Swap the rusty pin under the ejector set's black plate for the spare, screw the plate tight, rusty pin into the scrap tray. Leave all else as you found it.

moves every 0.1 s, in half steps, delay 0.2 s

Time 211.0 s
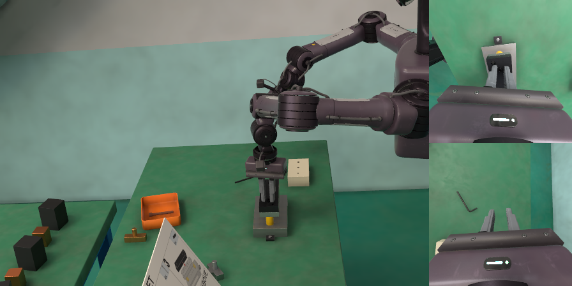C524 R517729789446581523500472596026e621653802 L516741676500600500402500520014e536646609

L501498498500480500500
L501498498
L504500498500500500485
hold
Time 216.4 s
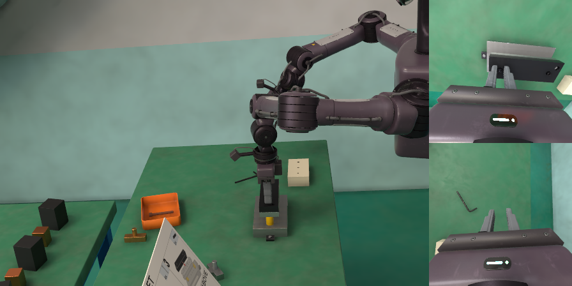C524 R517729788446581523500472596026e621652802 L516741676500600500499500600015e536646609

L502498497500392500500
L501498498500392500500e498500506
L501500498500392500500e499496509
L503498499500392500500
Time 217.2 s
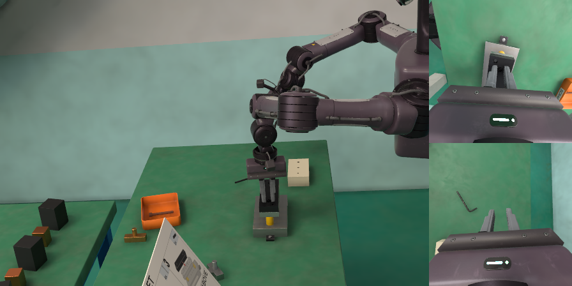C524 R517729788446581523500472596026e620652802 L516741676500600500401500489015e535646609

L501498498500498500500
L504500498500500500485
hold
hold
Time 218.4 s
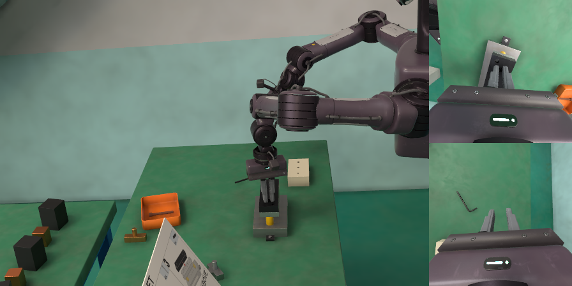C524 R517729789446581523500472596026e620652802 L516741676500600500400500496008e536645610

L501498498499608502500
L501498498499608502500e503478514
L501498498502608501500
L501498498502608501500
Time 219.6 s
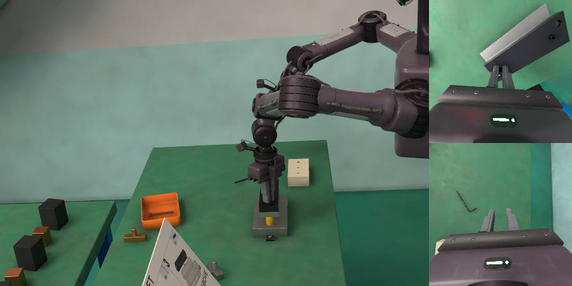C524 R517729789446581523500472596026e620652802 L516741676500600500578500562008e537638612

L501498498500608500500e498502506
L501498498500608500500
L501498498500608500500e498504503
L501498498500608500500
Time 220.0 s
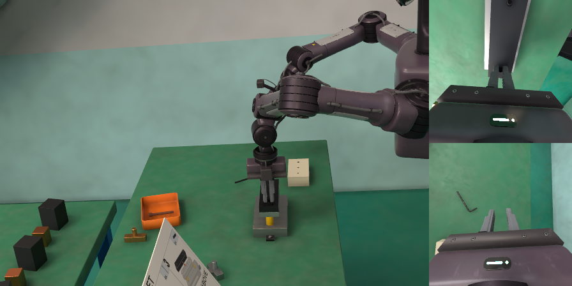C524 R517729789446581523500472596026e621653802 L516741676500600500599500483008e537638613

L501498498500608500500
L501498498500602500510
L501498498500562500507
hold
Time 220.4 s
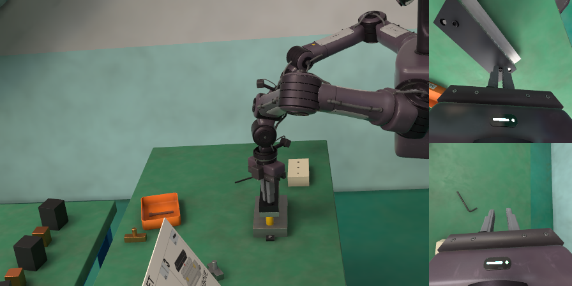C524 R517729788446581523500472596026e621653802 L516741676500600500554500416008e537637613

hold
L501498498500500500500
hold
hold
hold
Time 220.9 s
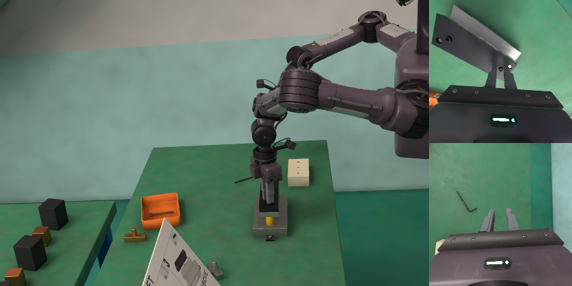C524 R517729788446581523500472596026e620653802 L516741676500600500538500408015e538635614

hold
L501500498500454500500
L501500498500406500500
L502500497500392500500
L502498497500392500500
L503498499500392500500
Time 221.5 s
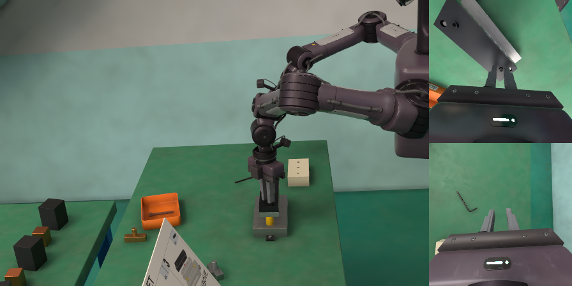C524 R517729789446581523500472596026e621653802 L516741676500600500568499427015e537638613

L503500499500394500500
L501500498499392502500
L501498498499392502500
L503498499502392501500e497516498
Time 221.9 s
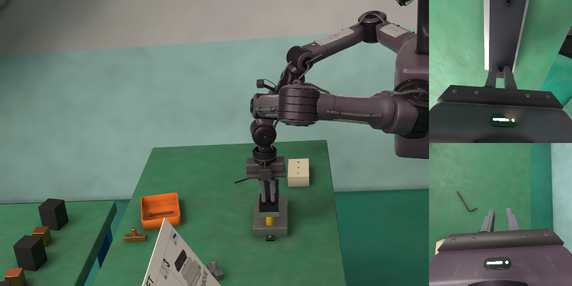C524 R517729788446581523500472596026e621653802 L516741676501600500600499501015e536643610

L501500498502392501500e499502502
L502500497500392500500e499496509
L503498499500392500500
L503498499500392500500e498500506
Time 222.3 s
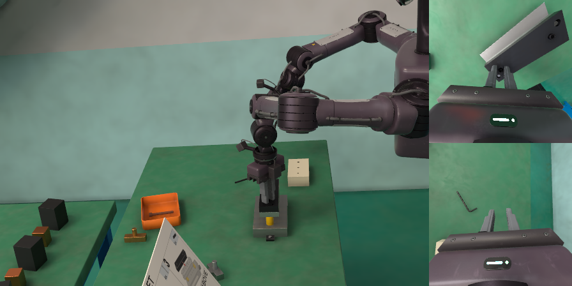C524 R517729789446581523500472596026e621652802 L516741676500600500566500575015e536646609

L502500497500392500500
L501498498500394500500e498504506
L501500498500392500500e499494509
L503498499500392500500
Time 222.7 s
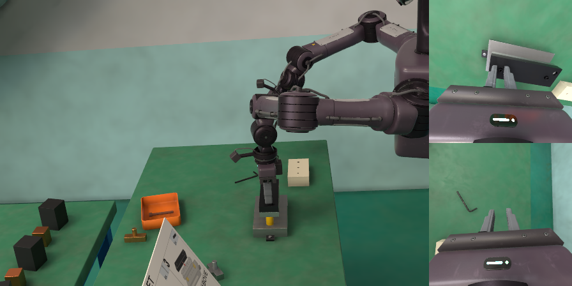C524 R517729789446581523500472596026e620652802 L516741676500600500478500598015e536647609

L503498499500392500500e498500506
L501500498500392500500e499496509
L501498498500392500500e498500506
L504498498500392500500e500498504
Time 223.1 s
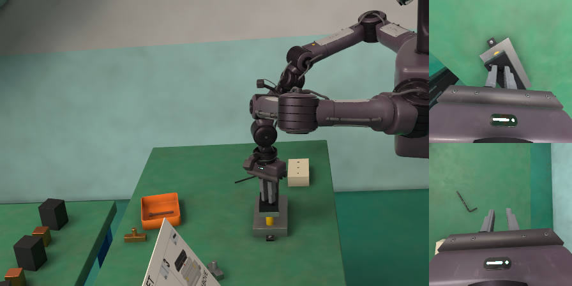C524 R517729789446581523500472596026e620652802 L516741676500600500418500558015e535646609

L501498498500400500500
L501498498500438500500
hold
hold
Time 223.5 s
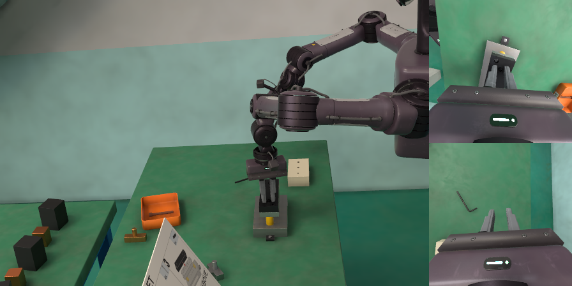C524 R517729788446581523500472596026e621653802 L516741676500600500402500481015e535646610

L503498499500500500485
hold
hold
hold
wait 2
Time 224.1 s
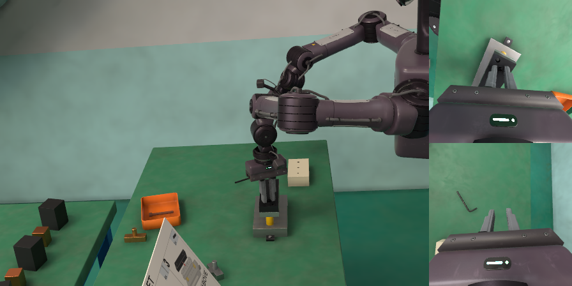C524 R517729789446581523500472596026e621652802 L516741676500600500404500472010e535647609

L499500497500508500500
L501500498500546500500e500490512
L501500498500588500500
L499500497500606500500e502480511
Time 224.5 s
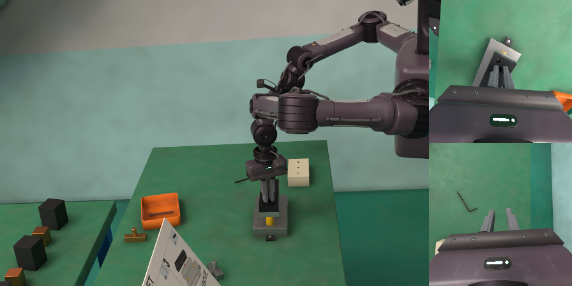C524 R517729789446581523500472596026e621652802 L516741676500600500403500474009e535647609

L499500497502608501500
L499500497502608501500
L499500497499608502500e503476514
L499500497499608502500
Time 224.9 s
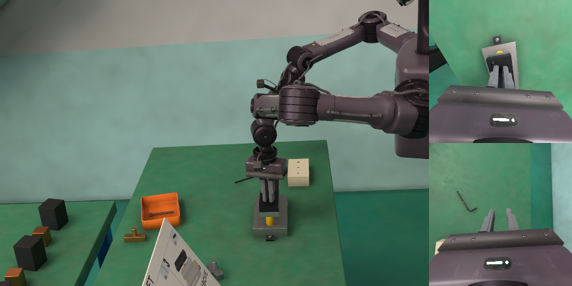C524 R517729789446581523500472596026e620653802 L516741676500600500412500547009e536643611

L499500497500608500500
L498500499502608501500e500498504
L498500499502608501500
L498500499502608501500e499504502
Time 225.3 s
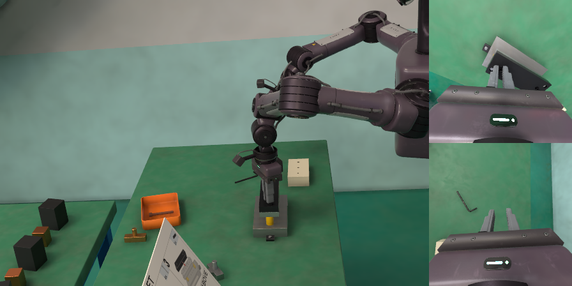C524 R517729789446581523500472596026e620652802 L516741676501600500475500597009e537638613

L498500499502608501500
L498500499502608501500e497506501
L498500499501608503500
L500500500502608501500e497508501
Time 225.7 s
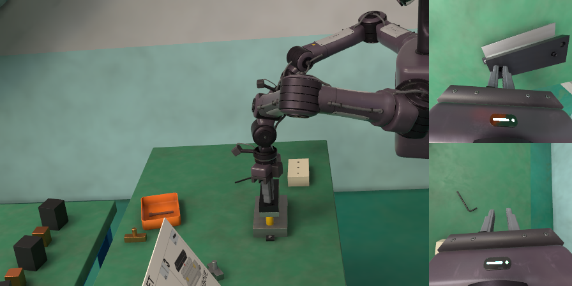C524 R517729788446581523500472596026e620653802 L516741676501600500556500583009e537638613

L500500500502608501500
L500500500500608500500e498502506
L500500500500608500500
L500500500502608501500e500500504
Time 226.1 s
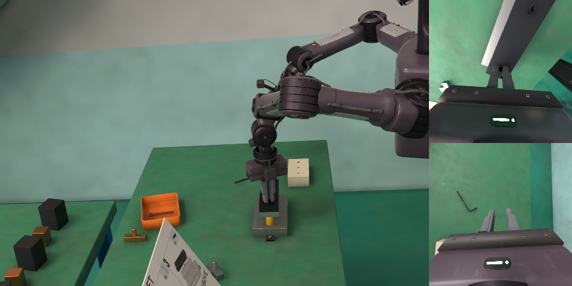C524 R517729788446581523500472596026e620652802 L516741676500600500599500514009e537638612

L500500500502608501500e497508501
L500500500500608500500
L501500498500600500510
L501500498500562500506
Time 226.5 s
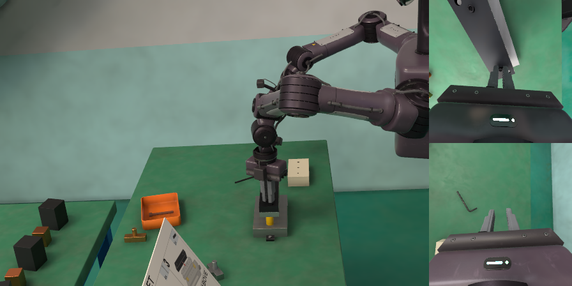C524 R517729789446581523500472596026e620652802 L516741676500600500577500436008e537638613

hold
hold
hold
hold
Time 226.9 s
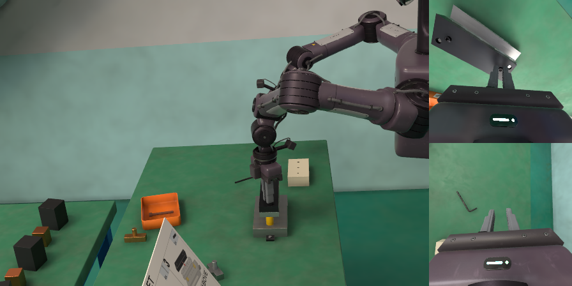C524 R517729789446581523500472596026e620652802 L516741676500600500538500408013e537636614

L503498499
hold
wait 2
L501500498500454500500
L501500498500408500500
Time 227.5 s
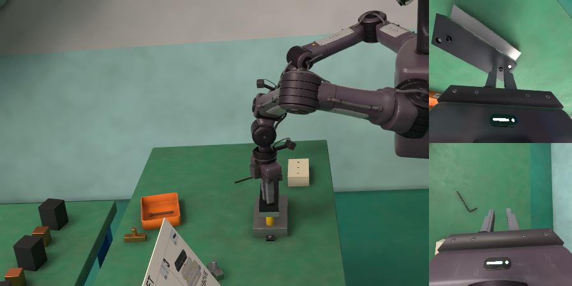C524 R517729789446581523500472596026e621652802 L516741676500600500539500408014e537636614

L502498497502394501500
L502498497500392500500
L503500499500392500500
L503500499500392500500e496518500
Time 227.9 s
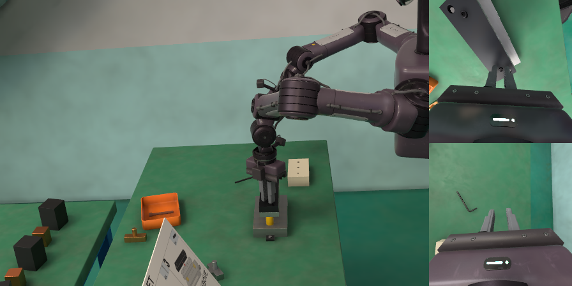C524 R517729789446581523500472596026e621652802 L516741676500600500581500442014e537640612

L501498498500392500500
L501498498500392500500
L502500497500392500500
L501500498499392502500e498504503
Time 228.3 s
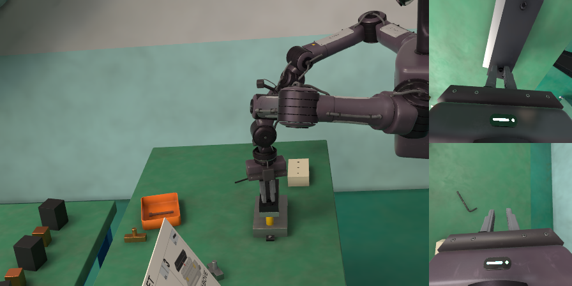C524 R517729789446581523500472596026e621653802 L516741676500600500598500522014e536644610

L503498499499392502500e499494509
L503498499500392500500
L503498499500392500500e498500506
L501500498500392500500e499494509
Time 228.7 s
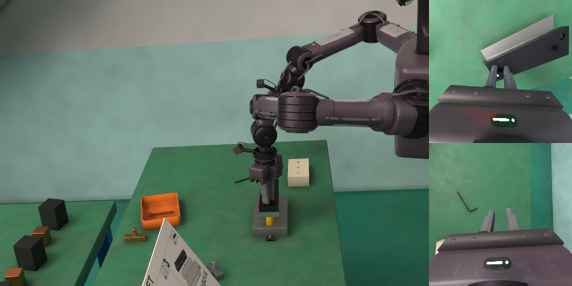C524 R517729788446581523500472596026e621653802 L516741676500600500549500587014e536646610

L501498498500392500500
L502498497500392500500e498502506
L502498497500392500500e500496504
L503498499500392500500e500490507
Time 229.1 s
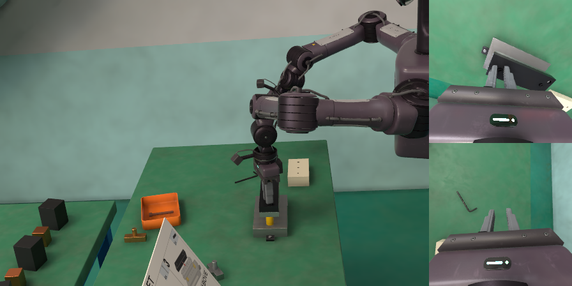C524 R517729789446581523500472596026e621652802 L516741676500600500468500595014e535647609

L503500499500392500500
L501498498500392500500e498506503
L501500498500392500500e499496509
L501498498500400500500
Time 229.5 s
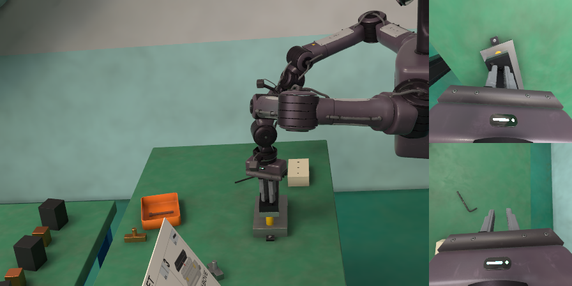C524 R517729789446581523500472596026e621652802 L516741676500600500408500540014e535646610

L503498499500438500500
hold
L501500498500498500500
L502500497500500500485
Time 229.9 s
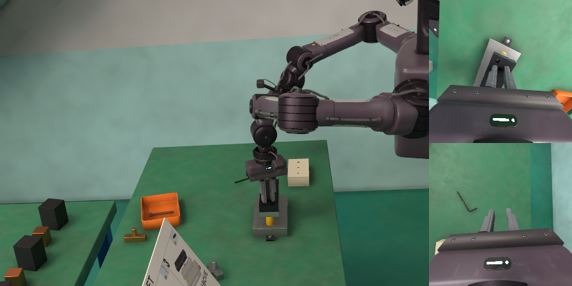C524 R517729789446581523500472596026e621652802 L516741676500600500404500473014e535647609

hold
hold
hold
hold
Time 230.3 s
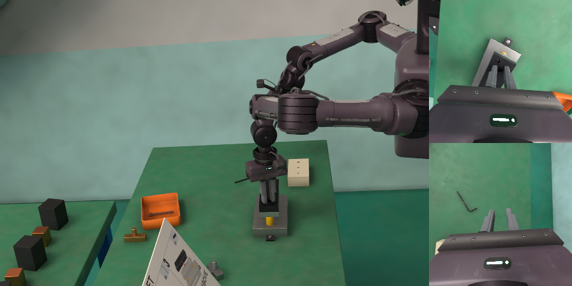C524 R517729788446581523500472596026e621652802 L516741676500600500404500472010e535647609

hold
L500498500500508500500
L500498500500546500500e500488512
L500498500500588500500
L501498498502606501500
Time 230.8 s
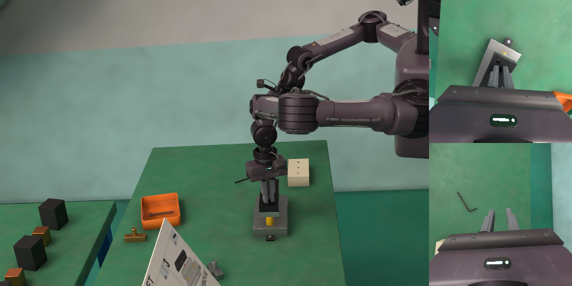C524 R517729789446581523500472596026e621652802 L516741676500600500403500474008e535647609

L501498498502608501500e503480509
L501498498502608501500
L501498498499608502500
L501498498499608502500e502478518
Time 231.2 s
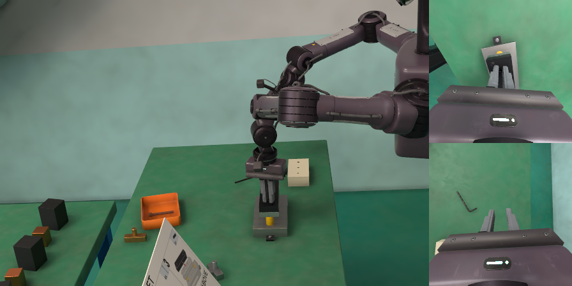C524 R517729789446581523500472596026e620653802 L516741676501600500411500546008e536643611

L501498498502608501500e502486511
L501498498502610501500e500498504
L501498498500610500500
L501498498500608500500e498504503
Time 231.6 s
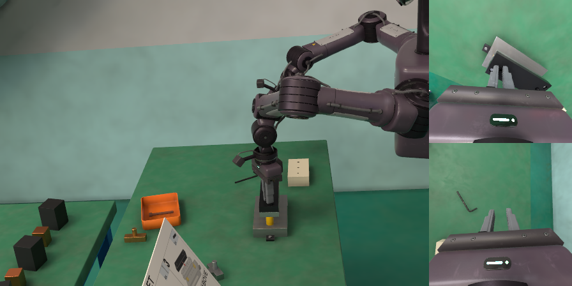C524 R517729789446581523500472596026e620652802 L516741676500600500485500599008e537638612

L501498498500606500500
L501498498500608500500e499504502
L501498498502608501500
L501498498502608501500e500500504
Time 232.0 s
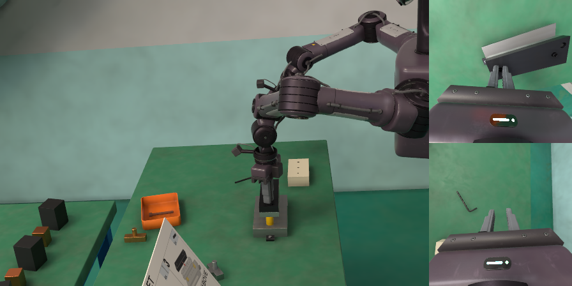C524 R517729789446581523500472596026e620652802 L516741676500600500555500583008e537638613

L501498498500608500500e497502508
L501498498500608500500e497506505
L501498498500608500500
L501498498500608500500e500498504
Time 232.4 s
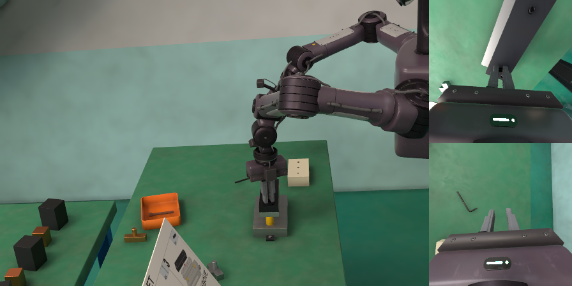C524 R517729788446581523500472596026e621652802 L516741676500600500599500514008e537638613

L501498498500608500500e497508505
L501498498500608500500
L501498498500600500510
L499498497500562500506
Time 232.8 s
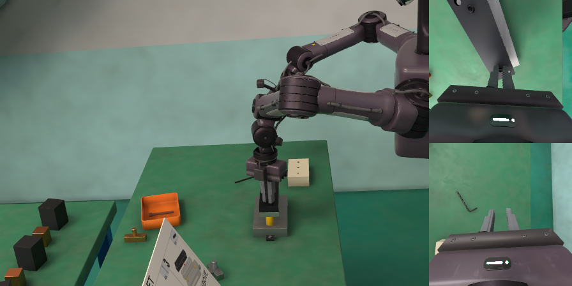C524 R517729789446581523500472596026e620652802 L516741676500600500577500436008e537638612

hold
hold
L501498498
L503498499500500500500
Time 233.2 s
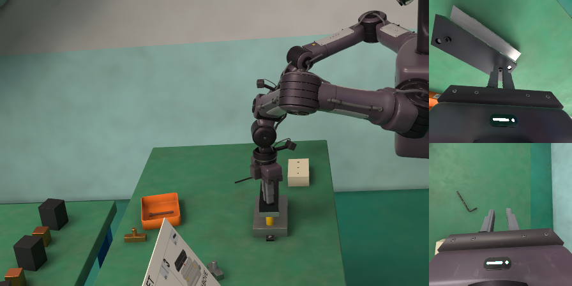C524 R517729789446581523500472596026e620652802 L516741676501600500538500408011e537636613

hold
hold
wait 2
L502500497500454500500
L502500497500406500500
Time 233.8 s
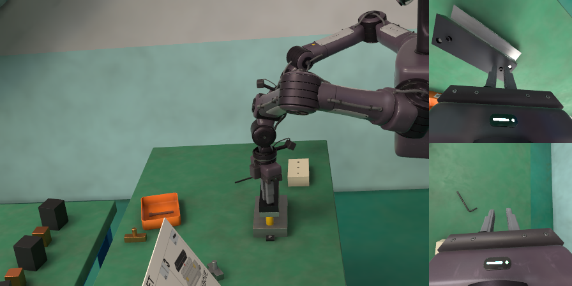C524 R517729789446581523500472596026e620652802 L516741676500600500538500408014e537636614

L501500498500392500500
L501500498500394500500
L504498498500392500500e496518500
L504498498500390500500
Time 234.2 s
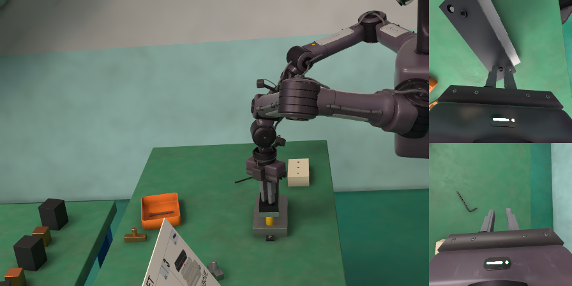C524 R517729789446581523500472596026e621652802 L516741676500600500582500442014e536640612

L503498499499392502500
L501500498499394502500
L501500498500392500500
L501500498500392500500e498504499
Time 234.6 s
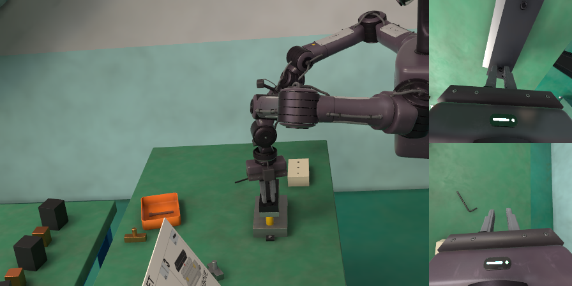C524 R517729788446581523500472596026e621652802 L516741676500600500598500522014e536644610

L501498498500392500500e499496509
L503498499500392500500e500496504
L503498499500392500500e500496504
L501498498499392502500
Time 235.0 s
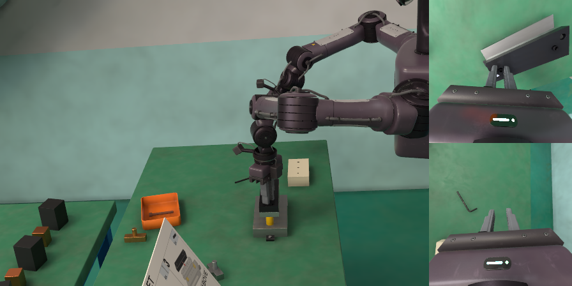C524 R517729788446581523500472596026e621652802 L516741676500600500549500587014e535646609

L501498498499392502500e498500506
L502500497500392500500e500496504
L503498499500392500500
L503500499500392500500e498500506
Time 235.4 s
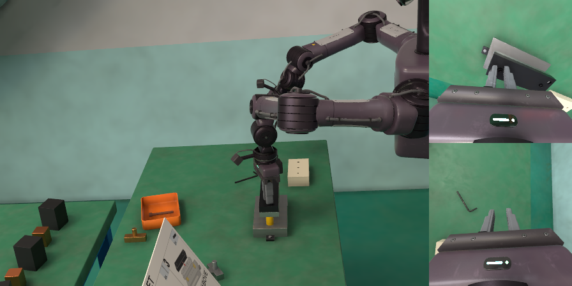C524 R517729788446581523500472596026e621652802 L516741676500600500468500595014e535646610

L501500498500392500500e499496509
L501498498500392500500e499500502
L502498497500392500500e500498504
L502498497500392500500
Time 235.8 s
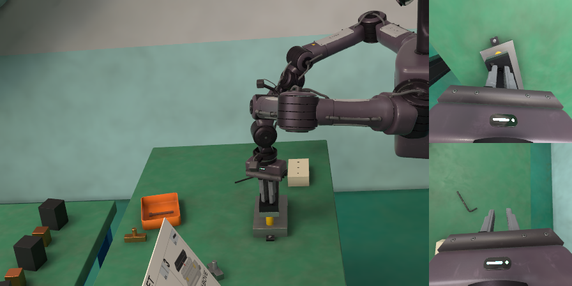C524 R517729788446581523500472596026e621652802 L516741676500600500408500539014e535646610

L503498499500392500500e498502506
L501500498500392500500e499496509
L503498499500394500500
L503500499500400500500
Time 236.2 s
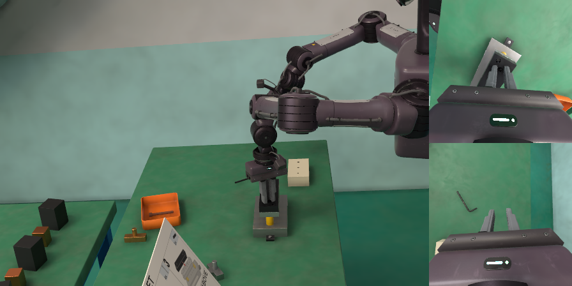C524 R517729788446581523500472596026e621653802 L516741676500600500409500458014e535646610

L502500497500438500500
L501498498500480500500
Le499492509
L503498499500500500485
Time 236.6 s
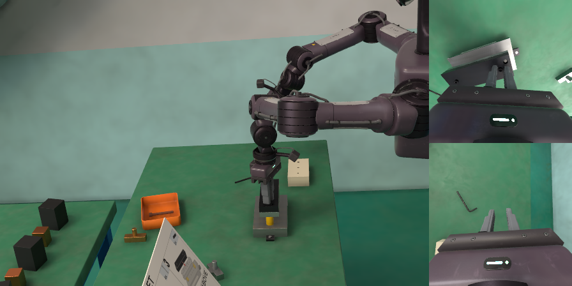C524 R517729789446581523500472596026e621653802 L516741676500600500456500410014e535649609

hold
hold
hold
hold
